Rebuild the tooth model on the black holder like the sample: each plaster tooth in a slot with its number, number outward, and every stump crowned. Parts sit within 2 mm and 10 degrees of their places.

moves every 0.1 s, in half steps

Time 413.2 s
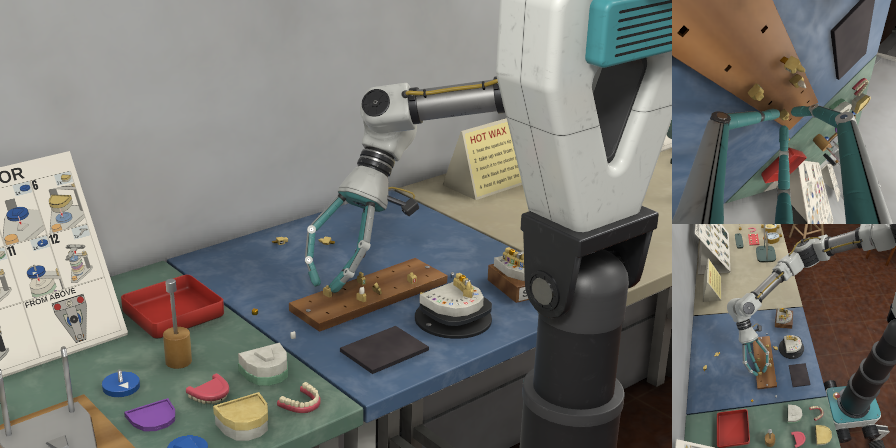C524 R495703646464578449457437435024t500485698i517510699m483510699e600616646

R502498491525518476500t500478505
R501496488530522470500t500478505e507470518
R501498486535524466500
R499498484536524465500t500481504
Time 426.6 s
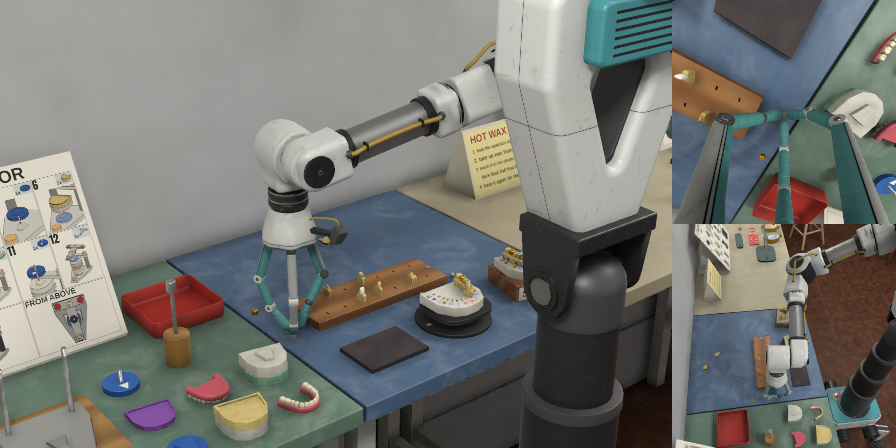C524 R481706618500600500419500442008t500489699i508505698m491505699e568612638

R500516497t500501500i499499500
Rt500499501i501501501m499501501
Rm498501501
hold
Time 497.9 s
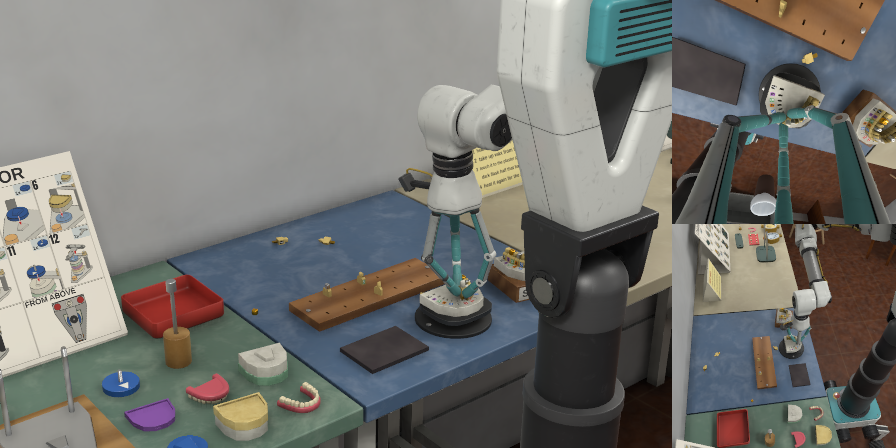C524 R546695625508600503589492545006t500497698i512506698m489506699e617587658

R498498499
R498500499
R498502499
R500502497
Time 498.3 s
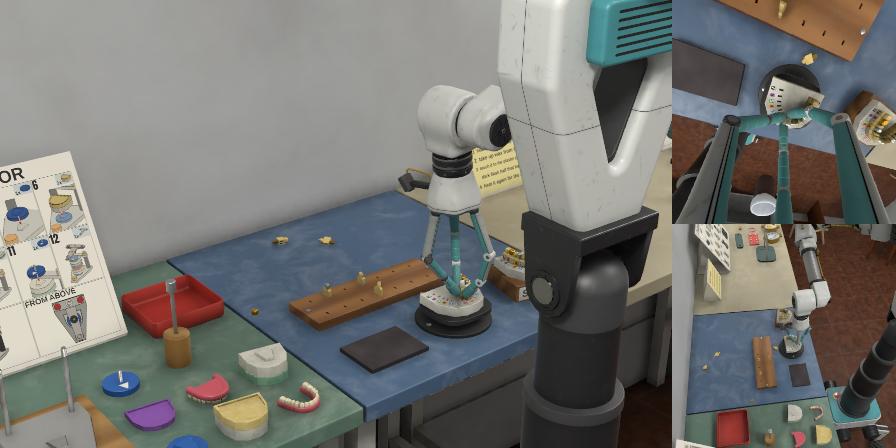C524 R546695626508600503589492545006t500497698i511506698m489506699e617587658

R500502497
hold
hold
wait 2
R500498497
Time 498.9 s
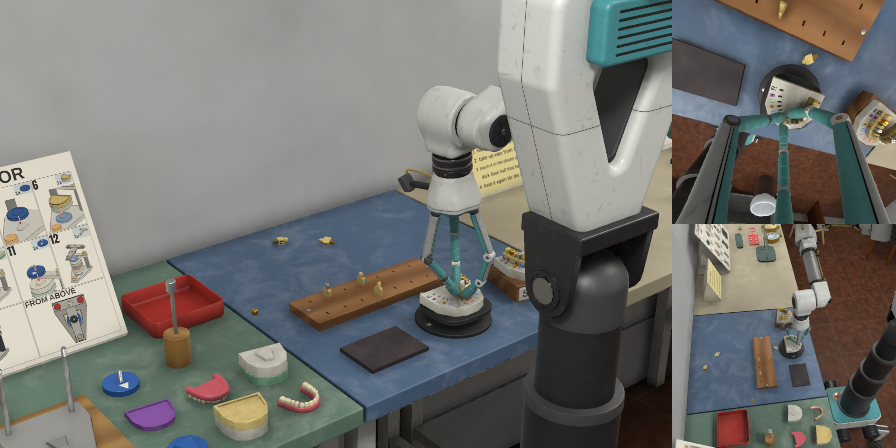C524 R546695626508600503589492545006t500497698i511505698m489506699e616587658

R500494497
R502494497
hold
R502498497
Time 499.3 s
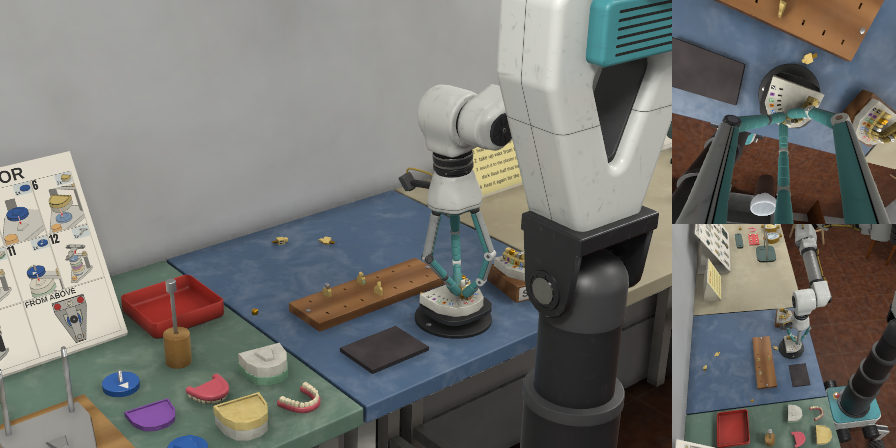C524 R546695625508600503589492545006t500497698i512505698m489506699e617587658

R502502497
hold
R500502497
R500502497
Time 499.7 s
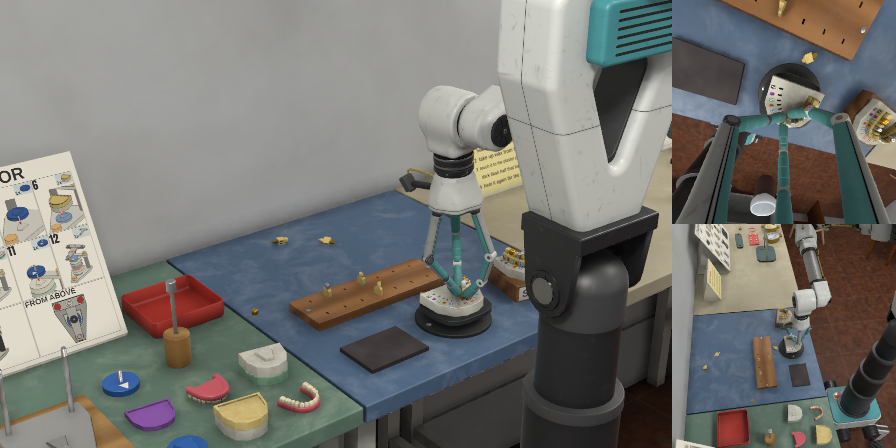C524 R546695625508600503589492545006t500497698i511505698m489506699e617587658

hold
hold
hold
Ri489497496
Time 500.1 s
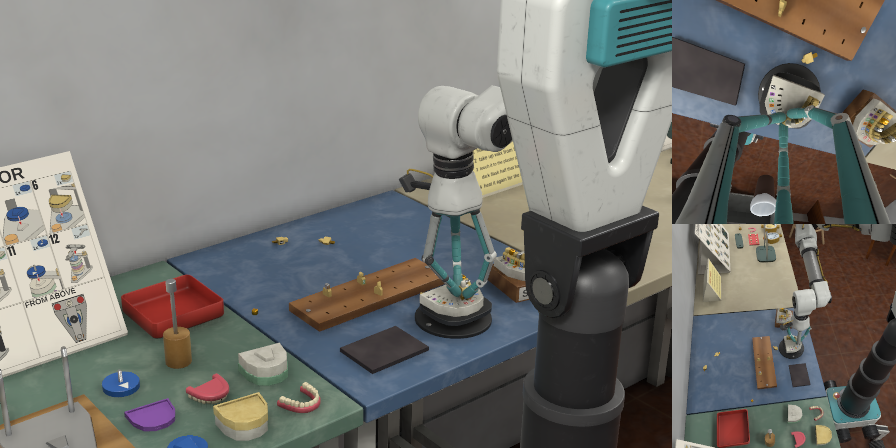C524 R546695625508600503589492545006t500497698i511505698m489506699e617587658

hold
hold
R501498498
R500494497
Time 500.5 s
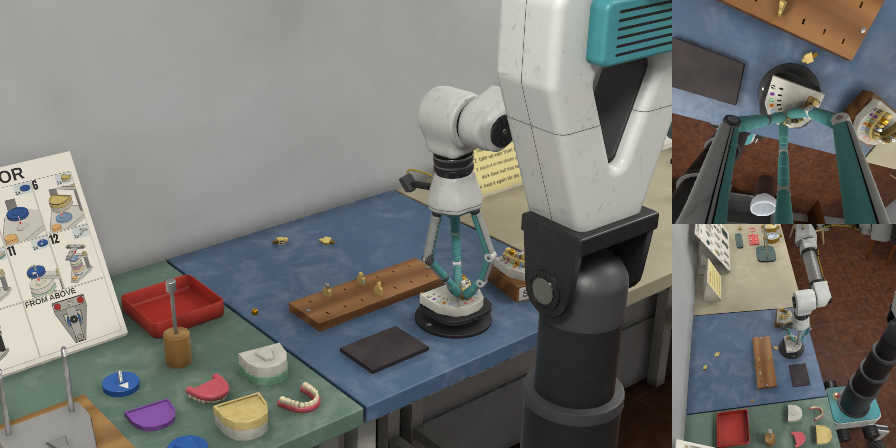C524 R546695625508600503589492545006t500497698i512505698m489506699e617587658

hold
R498496496
R499498494
R499500494t500501500
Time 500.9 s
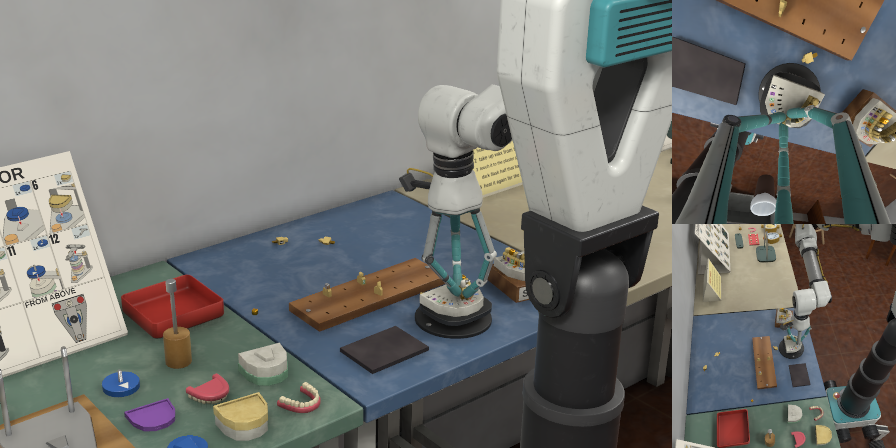C524 R546695625508600503589492545006t500497698i512505698m489506699e617587658

R498502496
R500502497
R500502497
Ri488498497
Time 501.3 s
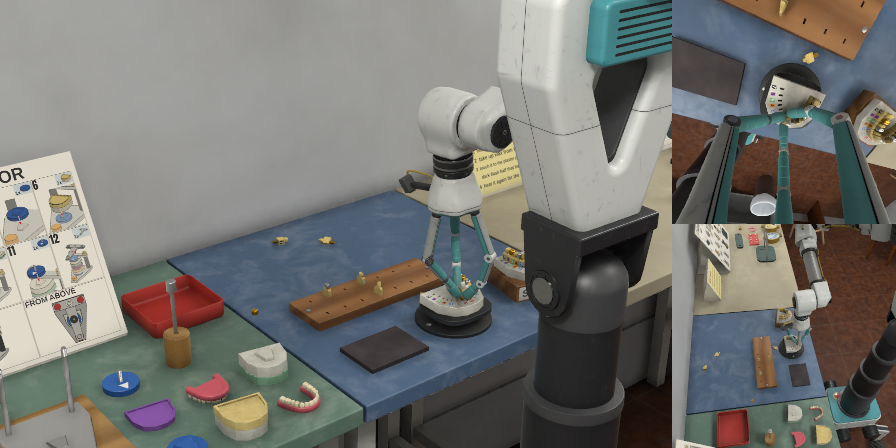C524 R546695625508600503589492545006t500496699i512505698m489506699e617587658

hold
Rt500501499
Ri488498496
hold
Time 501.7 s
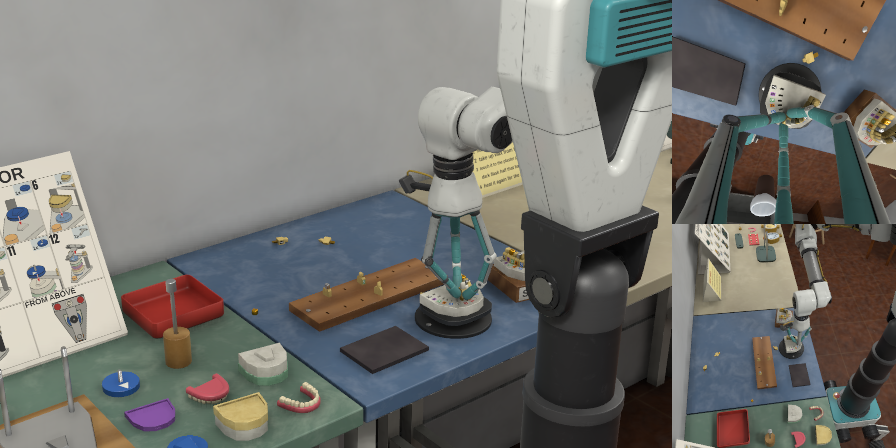C524 R546695625508600503589492545007t500496698i512505699m489506699e617587658

hold
hold
R500502497
R500504497
R500506497
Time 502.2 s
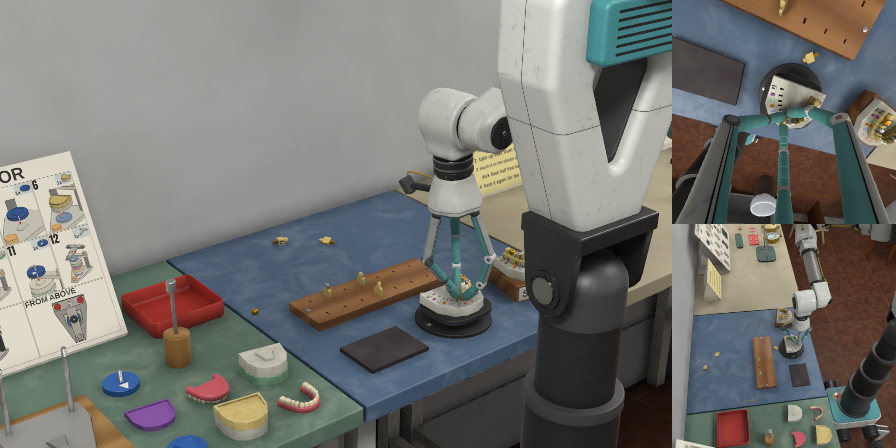C524 R546696625508600503589492545007t500496698i512505698m489506699e616587658

R500504497
R500504497
R500504497
hold
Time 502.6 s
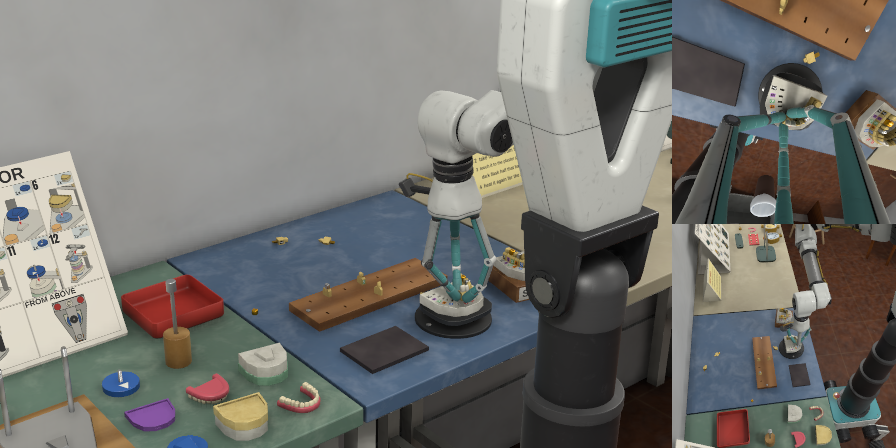C524 R546697625508600503589492545007t500496698i512505698m489506699e616588658

hold
hold
Ri491499497m509498497
Rt500501500i497500499m503499499
Rt500499500i501500500m499500500
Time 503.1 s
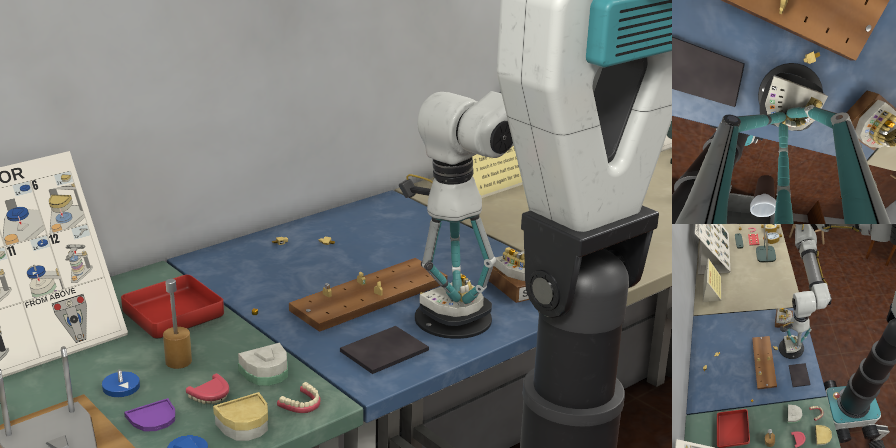C524 R546697625508600503589492545007t500496698i512505698m488506699e616588658

Rt500498500i501501500m499501500
Rt500497500i501501500m499501500
Rt500497500i502501500m498502500
Rt500492500i504503500m495503500
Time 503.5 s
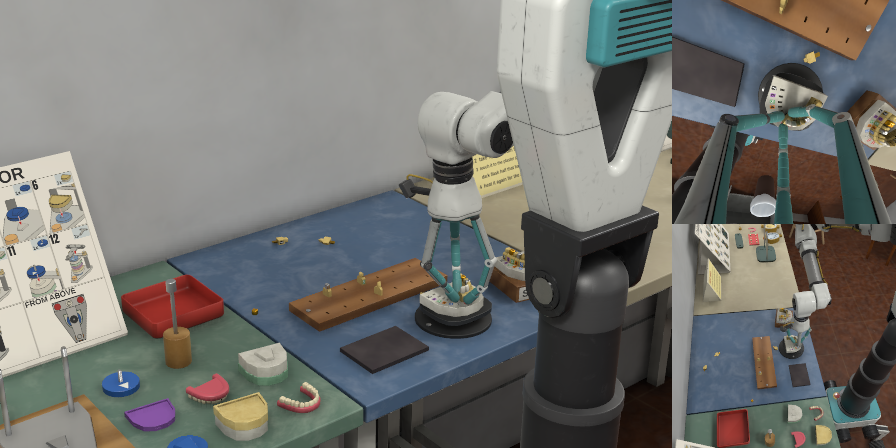C524 R546697625508600503589492545012t500494698i514506699m486507699e616588658

Rt500486501i506504501m494504501
Rt500485501i503503500m497503500
Rt500487501i500501500m500501500
Rt500491501i498500500m502500500
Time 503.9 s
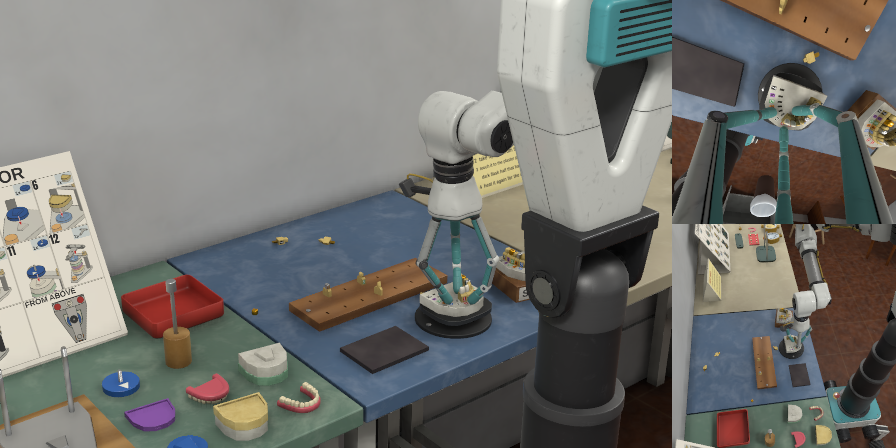C524 R546697625508600503589492545029t500479698i519510699m482510699e616588658

Rt500493502
Rt500495502
Rt500496502
hold
Rt500497502
Rt500497502
R500496497t500497502
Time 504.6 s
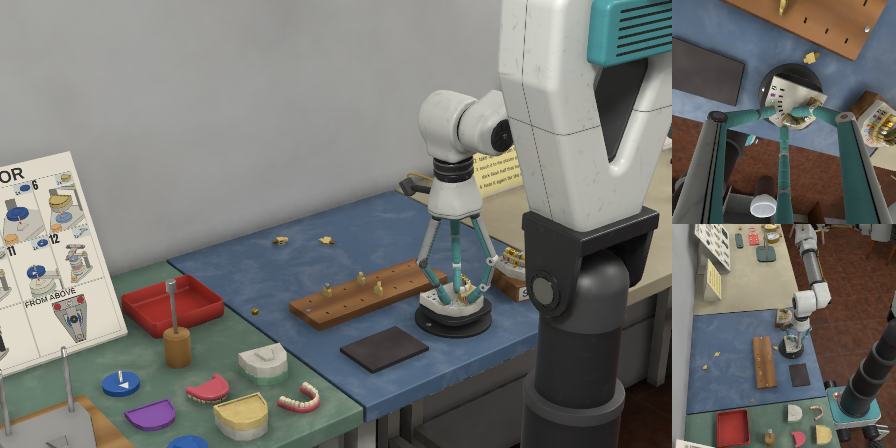C524 R546697625507600503589492545028t500479700i517510699m483510699e617588658

R500488497t500497501
R500474497t500498501
R498460496t500501500
R497454498500508500500t500504499
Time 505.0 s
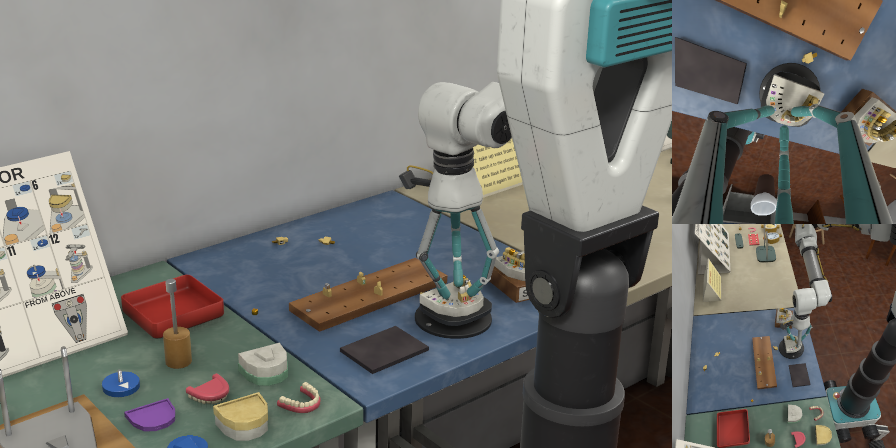C524 R546693625508600503589492545029t500477701i517510699m483510699e617586658

R493460502502524501500
R487472508503546502500
R478484513505570504500
R471492518505588504500e500512497
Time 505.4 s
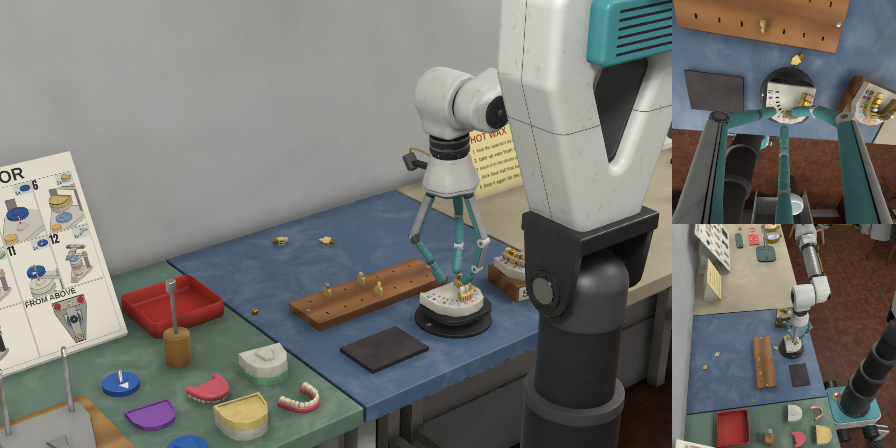C524 R543688627507600502598493518027t500480700i517510699m483510699e618585658

R467498520506600505500e495516496
R463500523506604505500e492516497
R463504523506604505500
R462506524505604504500
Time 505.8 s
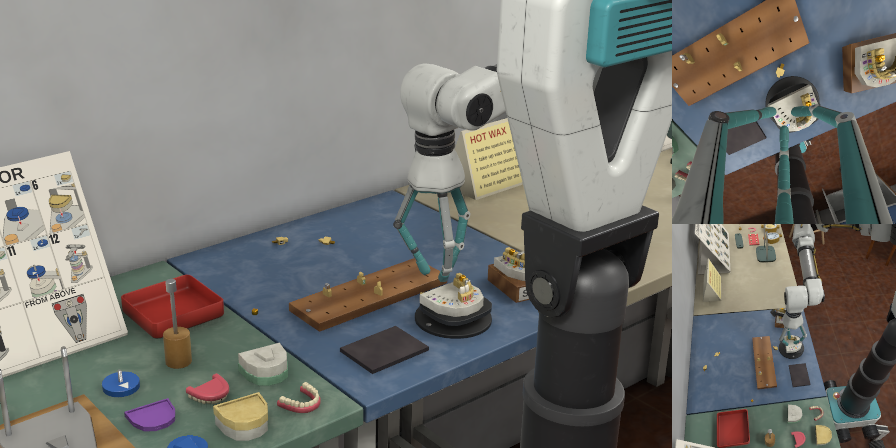C524 R538689631506600502592495461027t500480700i517510699m483510699e616588658

R463508523505604504500
R462508524505606504500
R462508524506606505500
R462508524505604504500
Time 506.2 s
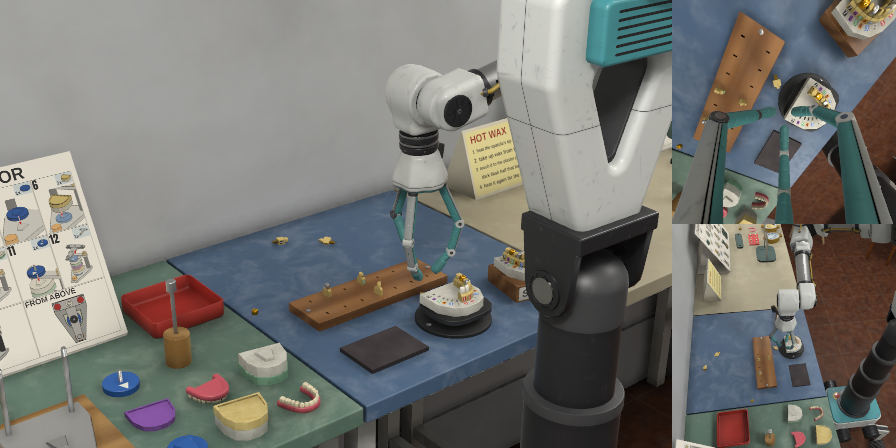C524 R532690635505600501553498415027t500480700i517510699m483510699e614592657

R462508524504604505500
R462508524504604505500
R462508524504606505500e486524492
R462510524503606502500
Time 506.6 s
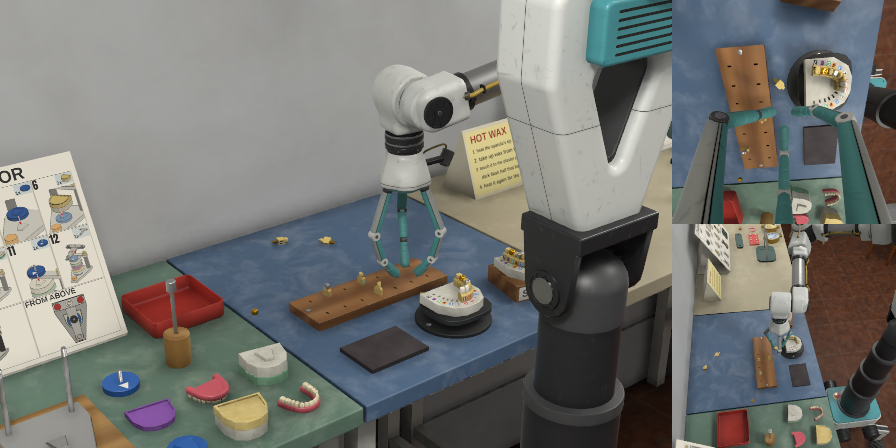C524 R525692640503600500496501400027t500480700i517510699m483510699e611597655

R462512524502606504500
R463514523502604504500
R466516522502602504500
R471518518500592503500
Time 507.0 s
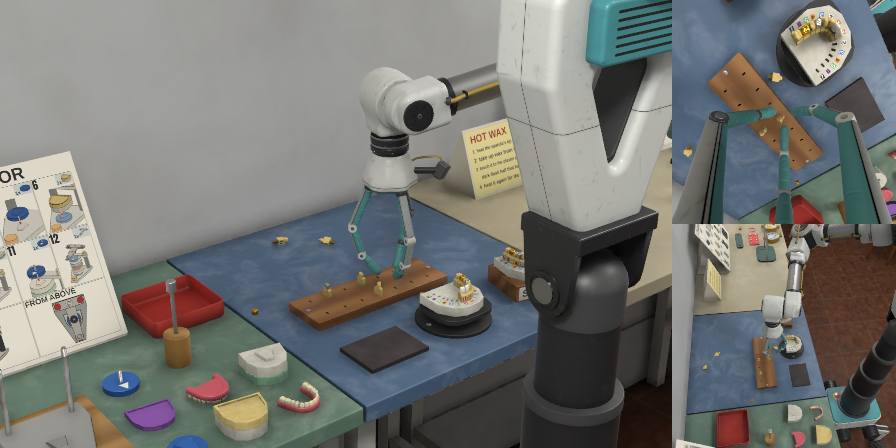C524 R519695644501600500441501419027t500480700i517510699m483510699e608602654

R476522515502576501500
R484520508502554501500
R490512503502530501500
hold
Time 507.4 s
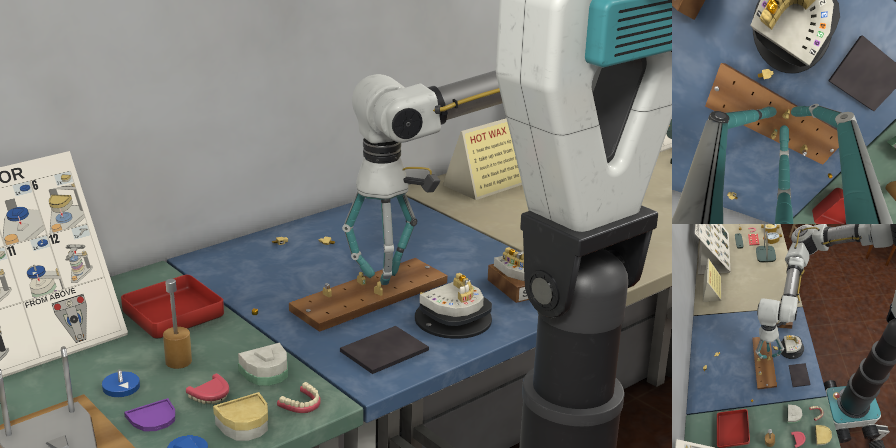C524 R517698646501600500420501440027t500480700i517510699m483510699e606606652

hold
hold
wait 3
R500510497
R500522497
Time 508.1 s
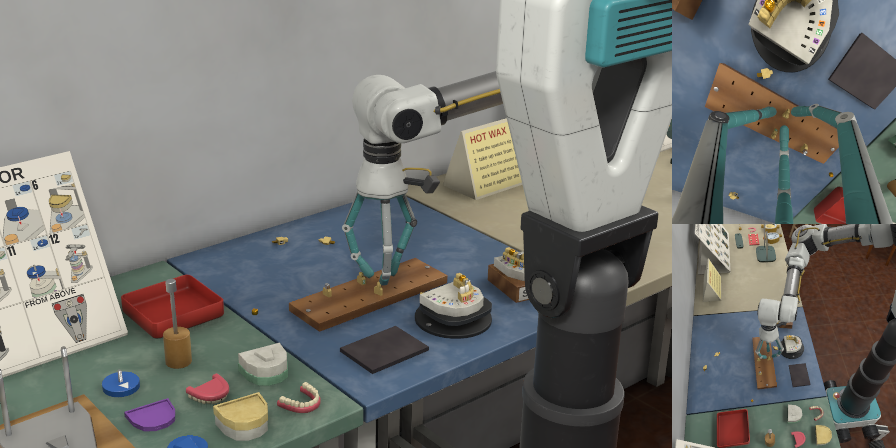C524 R517698646500600500420500440027t500480700i517510699m483510699e606607652

R501528496
R501526498
R500520497
R500514497
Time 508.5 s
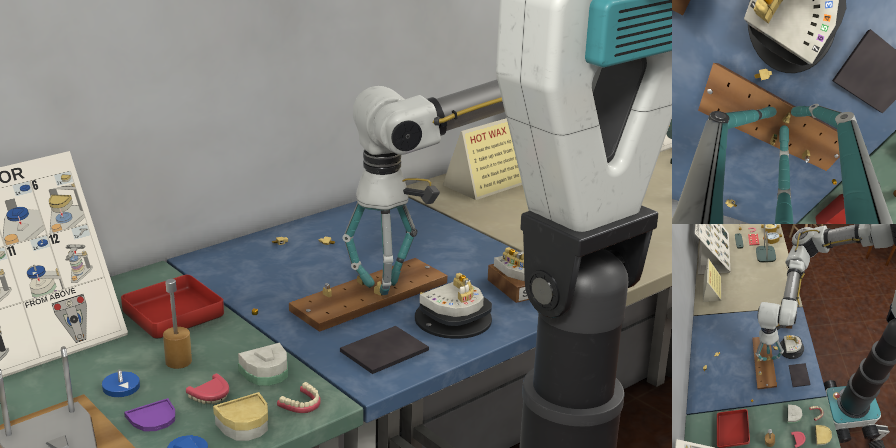C524 R517703646500600500420500440027t500480700i517510699m483510699e605609650

R500508497
hold
hold
hold
Rt500506499i496498500m504497500
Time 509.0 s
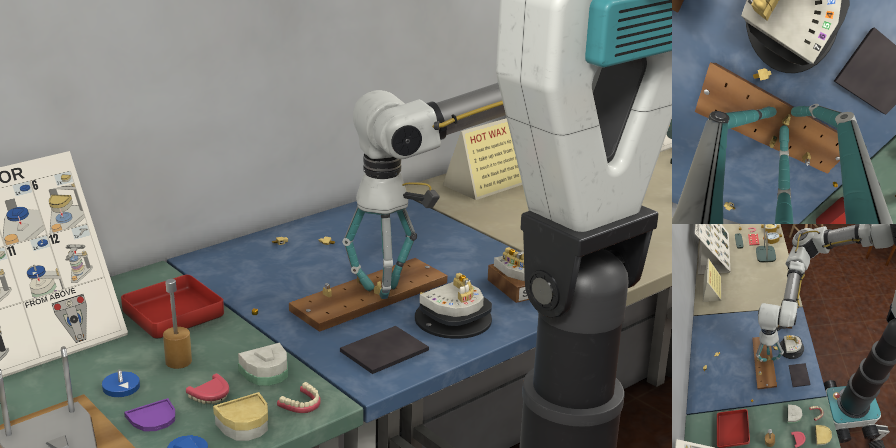C524 R517704646500600500420500440027t500480700i517510699m483510699e605609650

hold
Rt500505500i496498500m504497500
Rt500504500i496498500m504498500
Rt500504500m504498500
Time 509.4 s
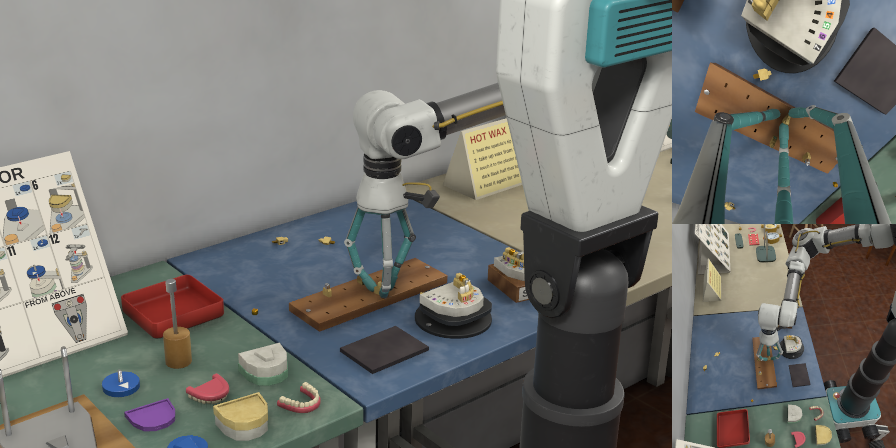C524 R517704646500600500420500440016t500487699i513507699m487507700e605609650

Rt500504500i500501500m500501500
Rt500504501i501501500m500501500
Rt500504501
Rt500505500
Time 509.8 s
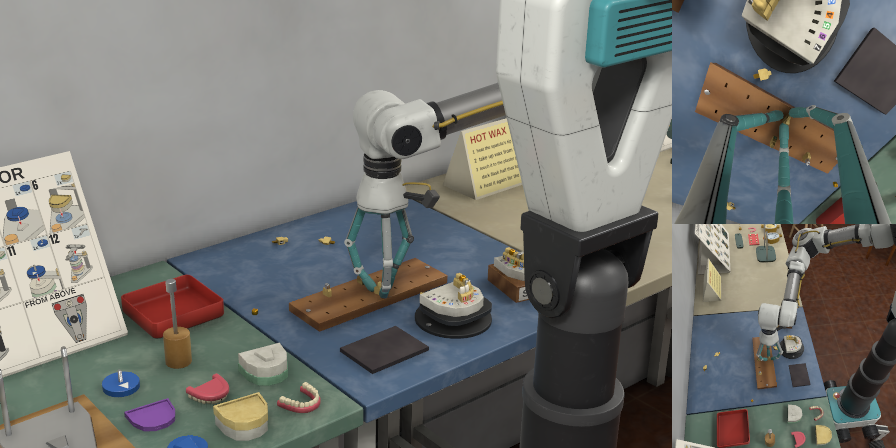C524 R517704646500600500420500440013t500493700i514508700m487508700e605609650

Rt500502499i497498499m504498499
Rt500505497i491495497m509495497
Rt500506497i489494496m511493496
Rt500504498i491496497m509495496
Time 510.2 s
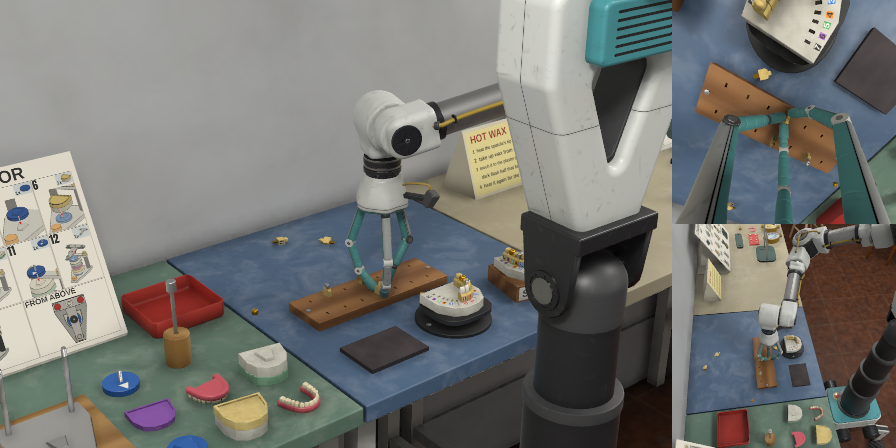C524 R517704646500600500420500440007t500497698i512506699m488506699e605609650

hold
hold
Rm509497497
hold
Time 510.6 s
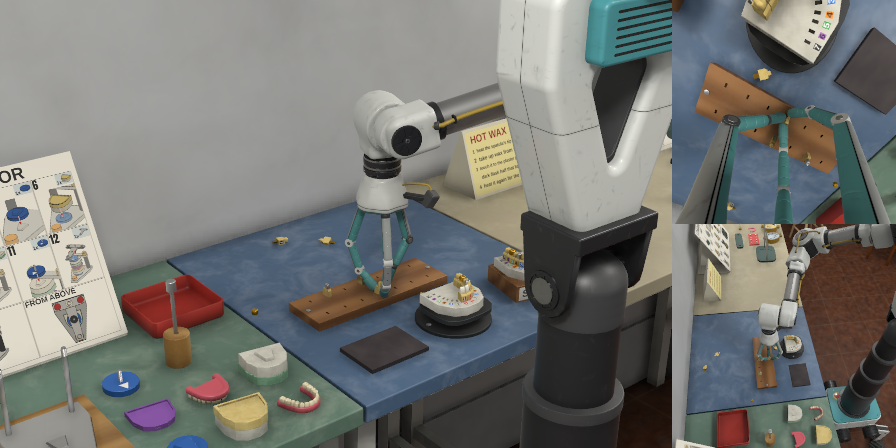C524 R517704646500600500420500440007t500497698i512506699m489506699e605610650

hold
R500494497
R500488497
R500480497e502486507
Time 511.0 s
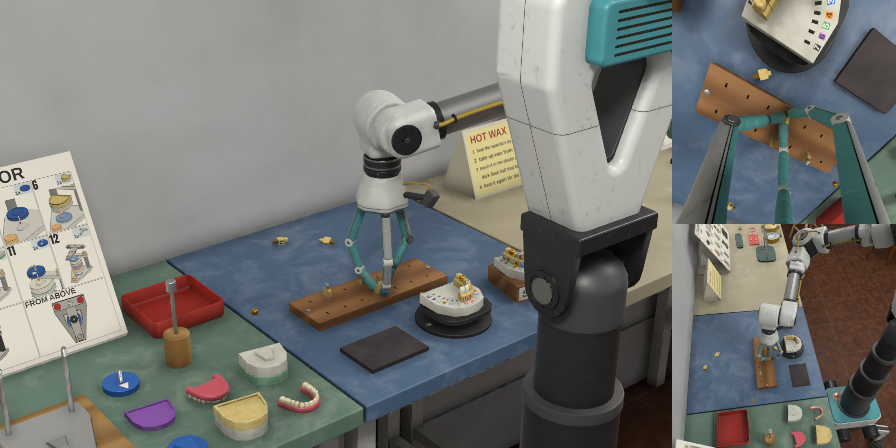C524 R517704646500600500420500440007t500497698i512506699m489506699e605609650

R501474496500498500500
R505470494500486500500
R508468489498468499500
R518468483500444497500
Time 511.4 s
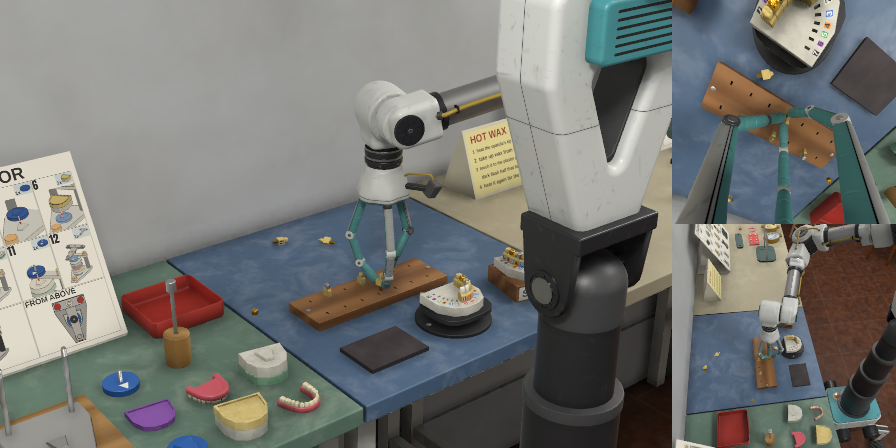C524 R517700646500600500424500435007t500497698i512506699m489506699e606606652

R524470478500422497500
R530474473500408497500
R533476470498400499500
R537480467497398498500e522464514
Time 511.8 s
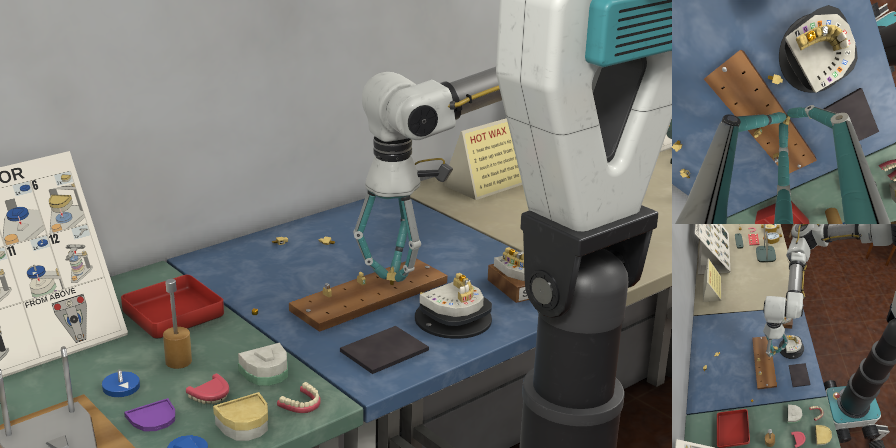C524 R522695642501600500462501407007t500497698i512506699m489506699e609602654

R537480467498398496500i490497497m510497497
R537482467498398496500m511497497
R537484467498398496500
R538484469495398496500
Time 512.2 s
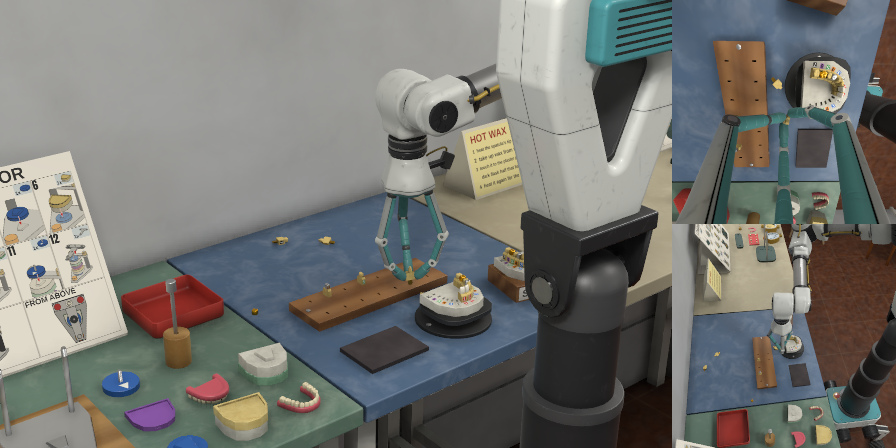C524 R528693637503600501520500402007t500497698i512506699m489506699e612596656

R537482467495398496500t500504499i489496496m511496496
R538484466495398496500
R537484467495398496500e518468509
R537486467495398496500e517470508
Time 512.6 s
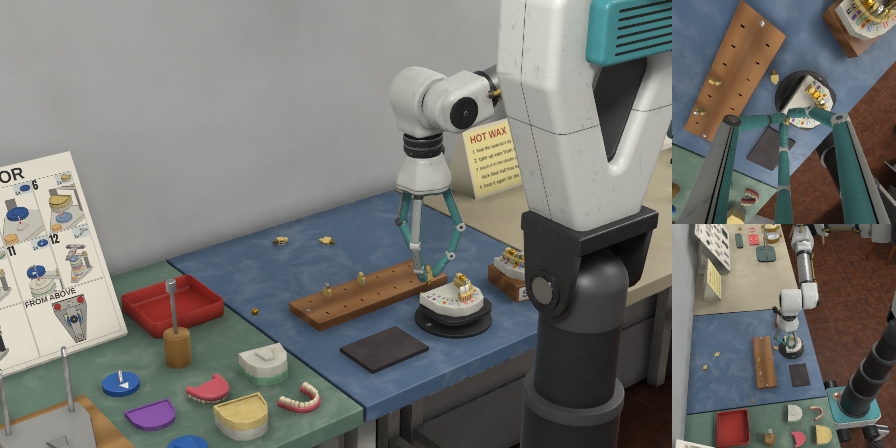C524 R534690632504600500571497429006t500497698i512506699m489506699e615592657

R536488469495398496500e514468508
R536492469495398496500
R532494471494402498500t500503499i489497496
R526502475494416498500
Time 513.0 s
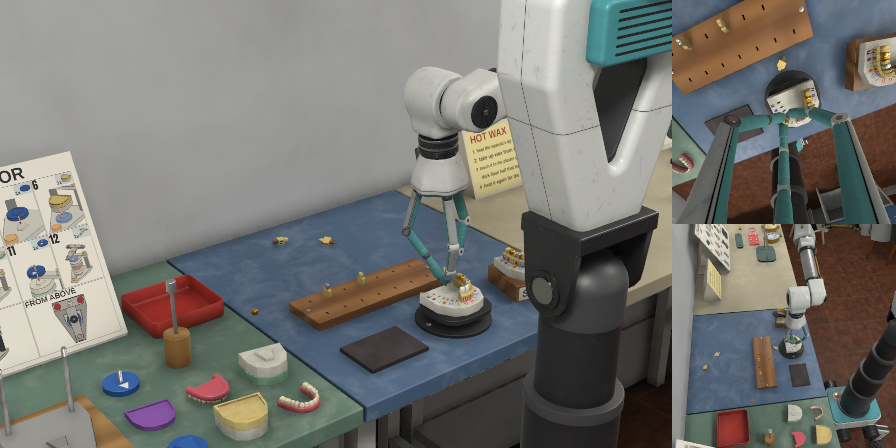C524 R540689627506600501598495480006t500497698i512506699m489506699e617587658

R519510482495436496500
R512510487497460498500
Rt500502499i490498497m510497496
Rt500501500i492498498m508498497
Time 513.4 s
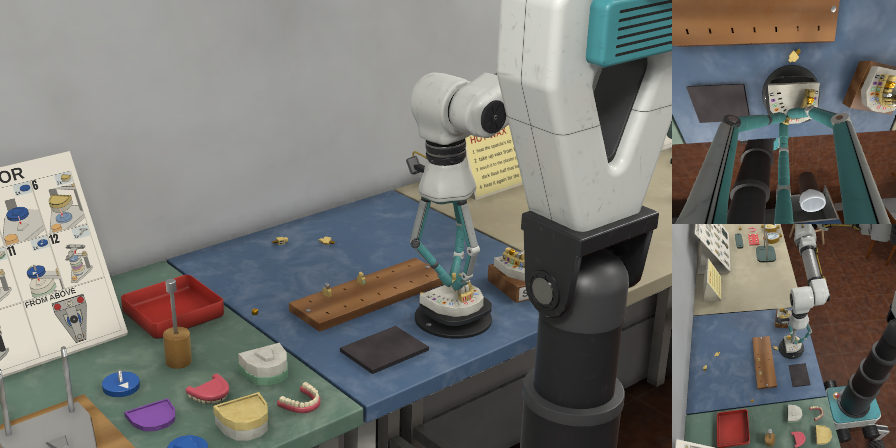C524 R543691625507600500599493509007t500497698i512506699m489506699e617587658

hold
Rt500501500
hold
hold
R504508498501498508500
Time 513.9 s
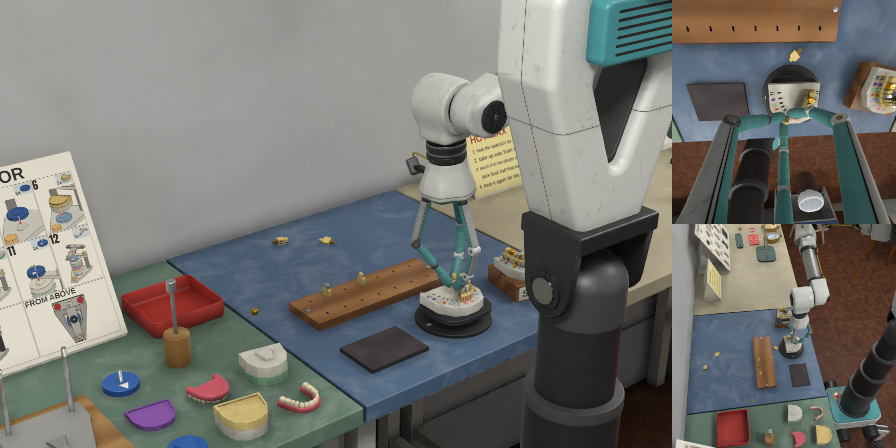C524 R543691625507600500599493509007t500496699i512506699m489506699e617587658

R507514498501498516500
R510518497
R507514498
R504510498
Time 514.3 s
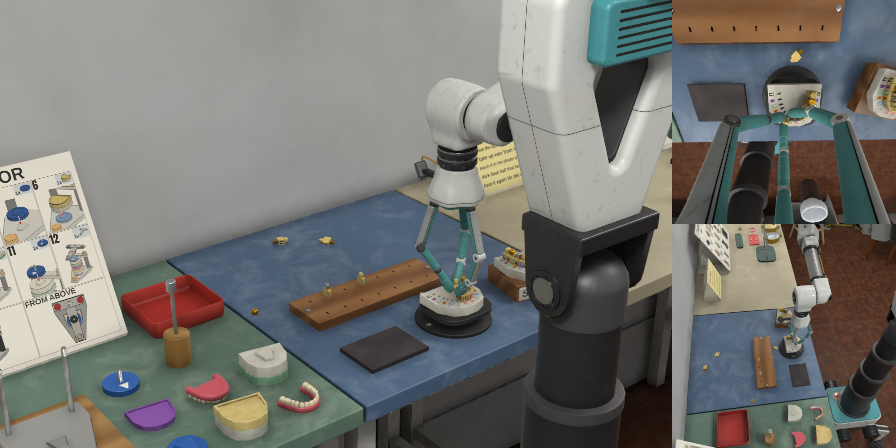C524 R544693625500600500599500510007t500496699i512506699m489506699e622588657

R502506497
R502504497502500501500
R502502497
R501502498
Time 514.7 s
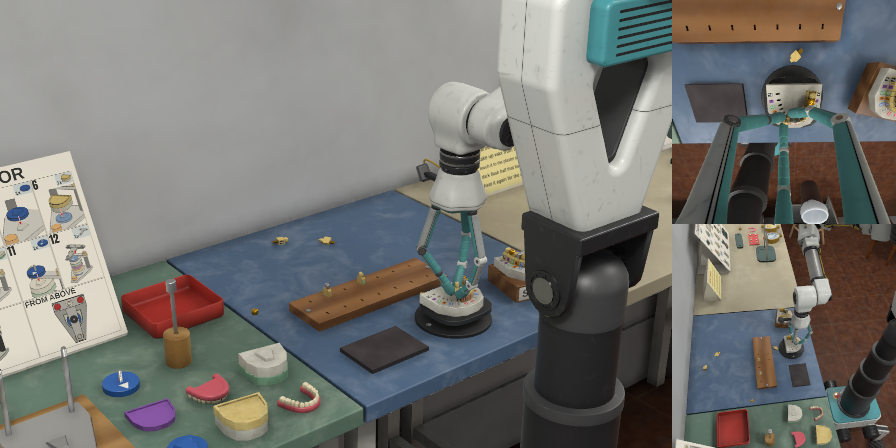C524 R544694625499600501599500510007t500496699i512506699m489506699e623589657

R500502497
R500502497i491499497
hold
Ri491498497
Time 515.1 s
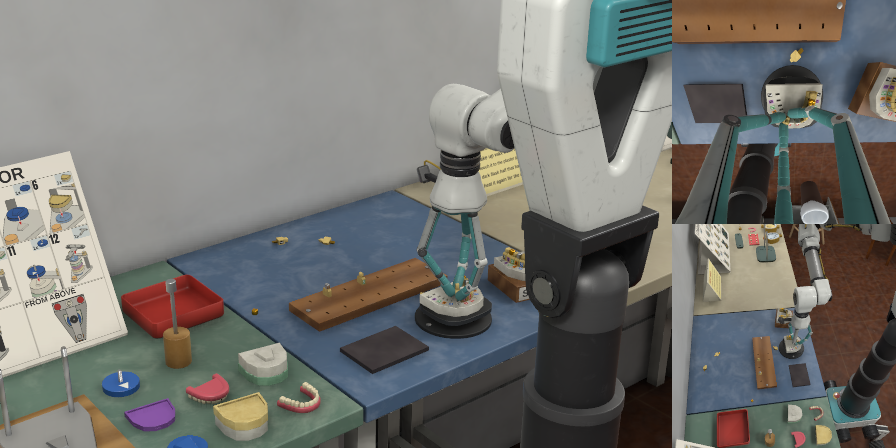C524 R544695625499600501599501510007t500496699i512506699m488506699e623589657

hold
hold
hold
R500502497
R500504497
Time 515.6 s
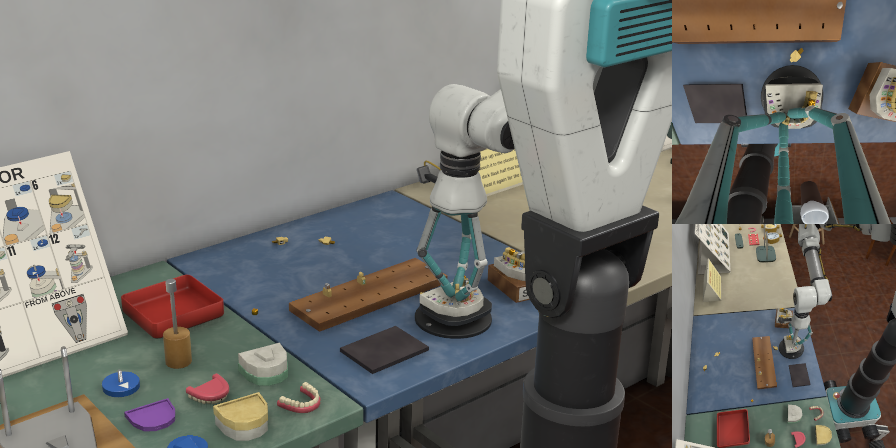C524 R544695625499600501599501510007t500496699i512506699m488506699e623590657

R500506497t500502499
R498504499
R498504499
R500504497
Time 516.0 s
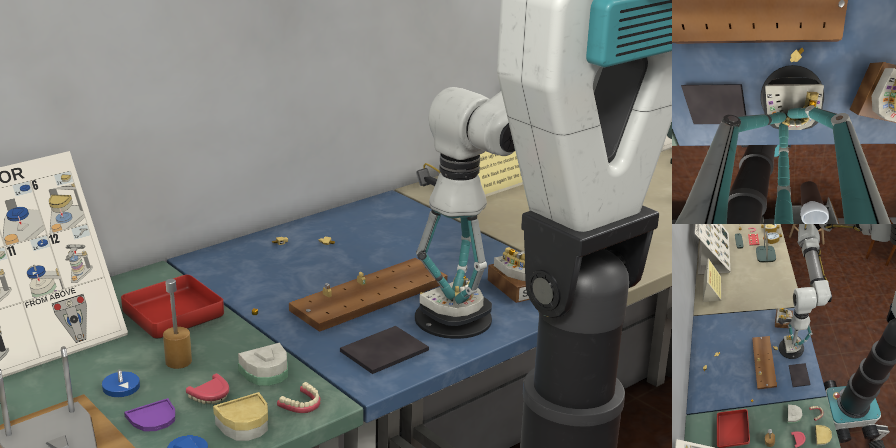C524 R544696625499600501599501510007t500497698i512506699m488506699e623590657

hold
Rm509498497
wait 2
Rt500501500i496499499m505499499
Rt500500501i499500500m500500501
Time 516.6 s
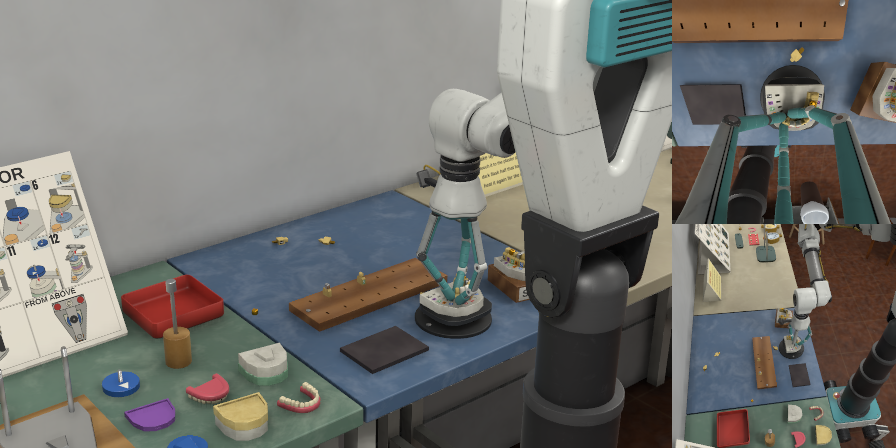C524 R544697625499600501599501510007t500497698i512506699m488506699e623590656

Rt500499500i501501500m499501500
Rt500498500i501501500m499501500
Rt500497499i502501499m498501499
Rt500497500i502501500m498501500
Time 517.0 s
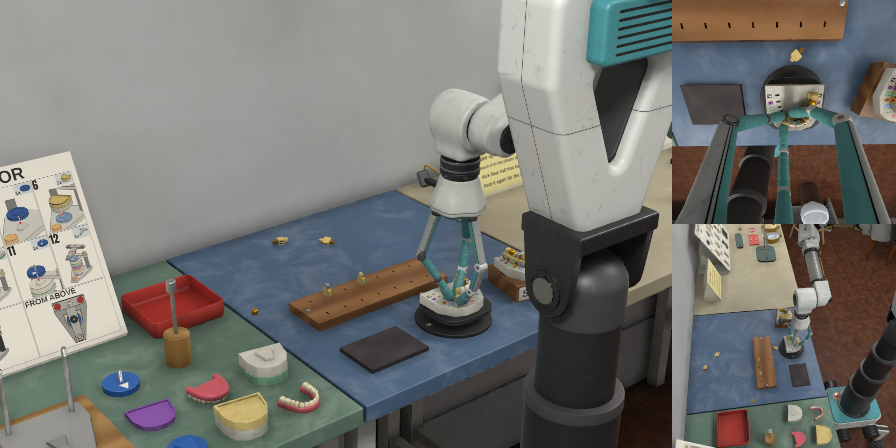C524 R544697625499600501599501510012t500494698i514507699m486507699e623590656

Rt500488500i506504500m494504500
Rt500488501i505503501m496503500
Rt500491501i502502500m499501500
Ri498500500
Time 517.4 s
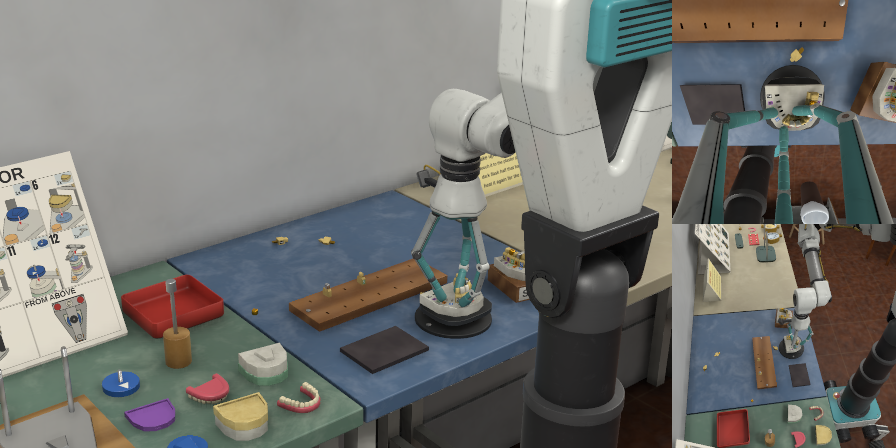C524 R544697625499600501599501510028t500482699i519511699m482510699e623590656

hold
hold
hold
R500488497
R500476497
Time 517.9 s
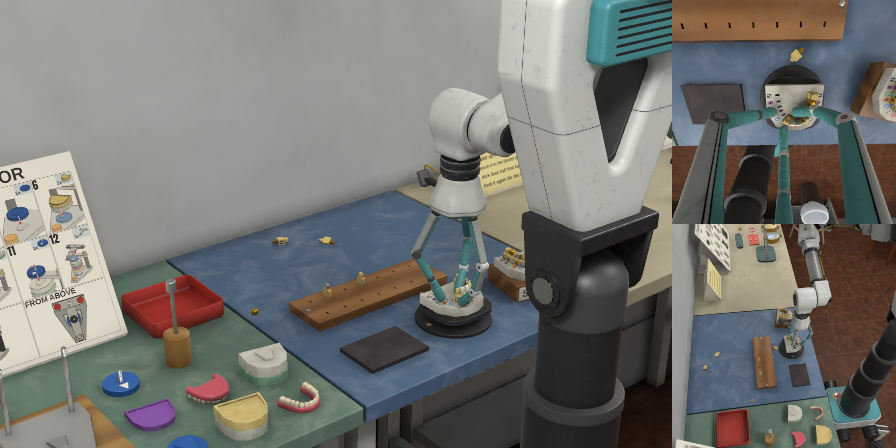C524 R544696625499600501599501510026t500481699i517510699m483510699e623590656

R498462499
R498454499500502500500
R492458507500516500500
R486468519500534500500
